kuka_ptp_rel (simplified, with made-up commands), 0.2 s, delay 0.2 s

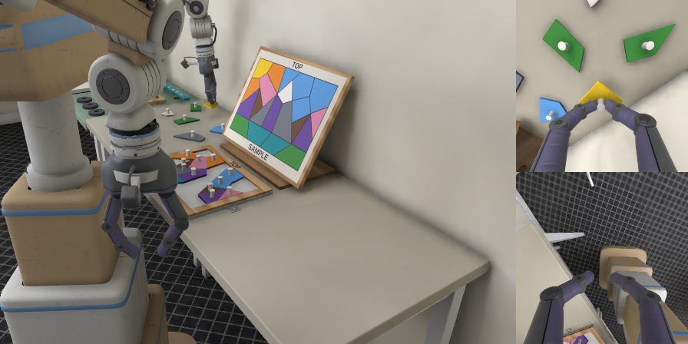R joints 96 60 -123 135 -67 -17 -20, 236 -341 156, 0 0 -100, -100 0 0, 23, tips 0 -20 146, 0 20 146. L joints 75 74 -120 70 -39 11 -8, 305 610 65, 13 -2 -99, 18 98 0, 7, tips 0 11 146, 0 -13 147. Torso joints 645. Base. Camera 343 -848 528, 7 89 -45, 100 -7 2

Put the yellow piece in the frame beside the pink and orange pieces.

L: PTP_REL {A1 0.96, A2 0.85, A3 0.13, A4 6.28, A5 -1.02, A6 -3.47, A7 -4.81}
L: GRIP(0.0)
